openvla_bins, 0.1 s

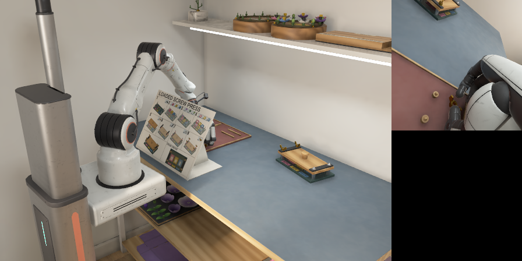R 45 69 1876, 3 94 35, 54 28 -79, 9, tips 25 45 154, 25 89 156, 9 61 105, -14 57 94, -30 56 84. Base. Camera 799, -1 -92 -38

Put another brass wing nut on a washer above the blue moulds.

128 129 128 128 128 128 16 128 128 128 128 128 128 128 128 128 128 128 128 128 128 128 128 128 128
